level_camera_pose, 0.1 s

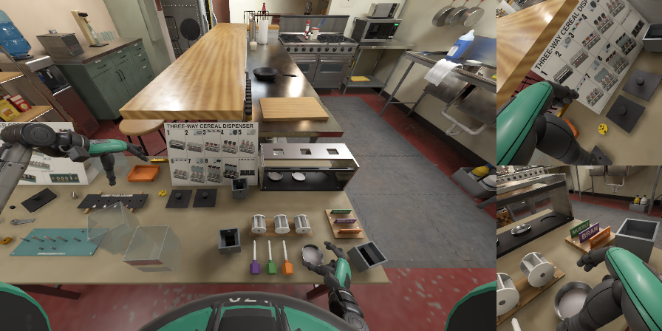R 233 607 174, -33 69 64, 86 -6 51, 89, tips 15 -5 124, 24 99 126, 7 99 125, -10 41 66, -22 39 59. L -386 392 367, -1 100 1, -43 0 -90, 96, tips 15 12 123, 21 -106 124, 4 -106 125, -13 -107 122, -28 -104 102. Base. Head 0 45. Camera 1458, 0 71 70, 100 0 0
R558652294467569564586494551089t500500500i500500500m500500500r500500500l500500500 L404598342499600501457500410096t500500500i500500500m500500500r500500500l500500500 B500500500 E500500

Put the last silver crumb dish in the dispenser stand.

R558652294467570564586494551089l500500499
